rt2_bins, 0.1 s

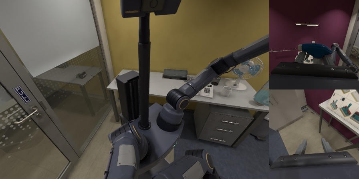R 473 -75 1018, 71 0 -71, 0 -100 0, 52. L 424 265 1511, 34 -94 -1, -94 -34 -6, 55. Base. Camera 325 -331 1607, -65 49 -58, 63 77 -6

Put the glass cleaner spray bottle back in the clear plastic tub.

0 128 129 128 128 128 128 135 128 129 128 128 128 128 131 123 135 140
